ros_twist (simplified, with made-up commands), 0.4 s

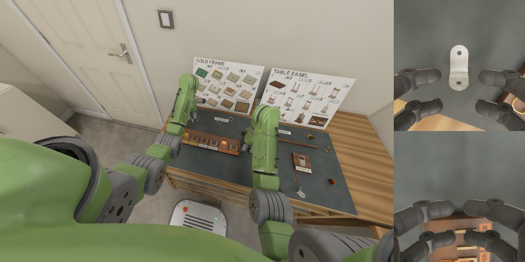R 479 -152 875, 0 0 -100, -100 4 0, 8, tips 18 -12 130, 18 12 130, -18 12 131, -18 -12 131. L 609 186 868, 0 0 -100, -91 -41 0, 35, tips 18 25 130, 18 -26 130, -18 -25 130, -18 25 130. Base. Camera 103 18 1505, 54 14 -83, 25 -97 0

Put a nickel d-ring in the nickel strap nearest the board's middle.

right_twist: {linear: {x: 0.000, y: 0.000, z: 0.000}, angular: {x: 0.00, y: 0.00, z: 0.00}}
right_gripper: {position: 0.008}
right_thumb: {thumb_x: 0.000, thumb_y: 0.000, thumb_z: 0.000}
right_index: {index_x: 0.000, index_y: 0.000, index_z: 0.000}
right_middle: {middle_x: 0.000, middle_y: 0.000, middle_z: 0.000}
right_ring: {ring_x: 0.000, ring_y: 0.000, ring_z: 0.000}
left_twist: {linear: {x: 0.000, y: 0.002, z: -0.079}, angular: {x: 0.00, y: 0.00, z: 0.02}}
left_gripper: {position: 0.024}
left_thumb: {thumb_x: 0.000, thumb_y: -0.009, thumb_z: -0.001}
left_index: {index_x: 0.000, index_y: 0.010, index_z: -0.002}
left_middle: {middle_x: 0.000, middle_y: 0.010, middle_z: -0.002}
left_ring: {ring_x: 0.000, ring_y: -0.010, ring_z: -0.002}
cmd_vel: {linear: {x: 0.000, y: 0.000}, angular: {z: 0.000}}
